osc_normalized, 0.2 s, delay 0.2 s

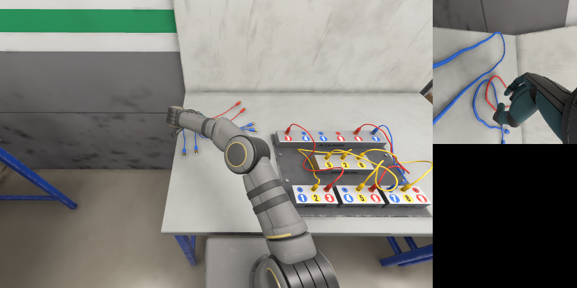R 632 204 39, 5 -58 -81, 100 8 0, 11, tips 14 23 90, 15 56 91, 5 37 62. Base. Head 0 50. Camera 17 160 652, 64 0 -77, 0 -100 0

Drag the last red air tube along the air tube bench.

[-0.003, -0.017, -0.070, 0.000, 0.000, 0.000, 0.73, 0.000, 0.006, -0.002, 0.004, -0.007, -0.002, 0.000, 0.000, 0.000, 0.000, 0.000, 0.000, 0.000, 0.000]
